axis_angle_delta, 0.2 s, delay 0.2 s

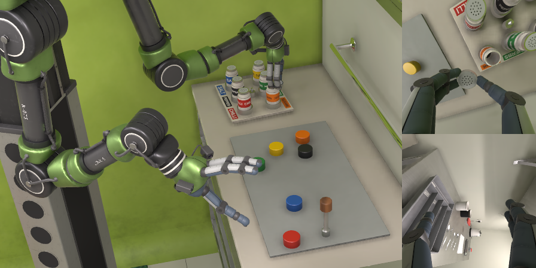R 531 -257 405, 98 -6 -20, 20 -2 98, 126, tips 0 -75 146, 12 74 147, -12 74 147. L 390 603 140, 1 -1 -100, 2 100 0, 26, tips 0 21 143, 12 -22 146, -12 -23 146. Base. Camera 836 -1209 1246, -31 76 -57, 95 31 -10

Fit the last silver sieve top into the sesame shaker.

right position: 0.0 0.0 0.0; rotation: -0.34 -0.91 -0.24 0.1; index: 0.0 0.0 0.0; middle: 0.0 0.0 0.0
left position: -1.7 5.4 -0.4; rotation: 0.12 0.12 0.99 4.3; gripper: 1.1; thumb: 0.0 -3.0 -1.4; index: 0.0 2.7 -1.1; middle: 0.0 2.9 -1.2
base: 0.0 0.0 0.0
